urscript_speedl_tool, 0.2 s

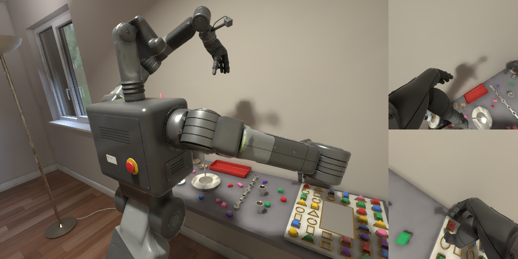R 467 541 834, 1 100 0, 60 0 80, 38, tips 15 20 125, 24 73 126, 6 73 126, -10 41 65, -22 39 59. L 116 17 901, 0 100 0, -58 0 -81, 96, tips 15 12 123, 21 -106 124, 4 -106 125, -13 -107 122, -28 -104 102. Base. Camera 608, -3 29 96, 100 9 0

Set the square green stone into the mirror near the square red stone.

speedl(in_tool([0.150, -0.121, 0.001, 0.01, 0.01, -0.28]), a=5) # right
rq_move(154) # right
set_thumb([0.000, 0.000, 0.000]) # right
set_index([0.000, 0.000, 0.000]) # right
set_middle([0.000, 0.000, 0.000]) # right
set_ring([0.000, 0.000, 0.000]) # right
set_little([0.000, 0.000, 0.000]) # right
speedl(in_tool([0.000, 0.000, 0.000, 0.00, 0.00, 0.00]), a=5) # left
rq_move(0) # left
set_thumb([0.000, 0.000, 0.000]) # left
set_index([0.000, 0.000, 0.000]) # left
set_middle([0.000, 0.000, 0.000]) # left
set_ring([0.000, 0.000, 0.000]) # left
set_little([0.000, 0.000, 0.000]) # left
set_base([0.000, 0.000, 0.00])
